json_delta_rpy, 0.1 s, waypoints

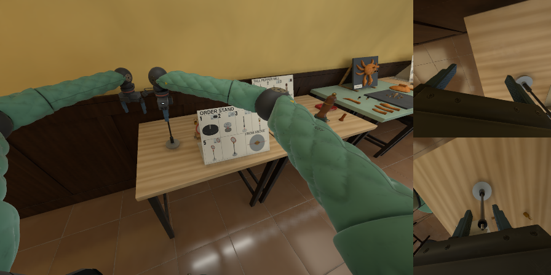R 785 299 214, 0 0 -100, 95 30 0, 46. L 880 539 183, 0 0 -100, 0 -100 0, 110. Camera 151 16 617, 76 7 -64, 10 -100 0

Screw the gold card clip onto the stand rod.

{"right": {"position": {"x": 0.0, "y": -0.1, "z": -0.3}, "rotation": {"roll": -0.2, "pitch": -0.2, "yaw": 0.2}}, "left": {"position": {"x": -0.4, "y": -0.1, "z": 0.2}}}
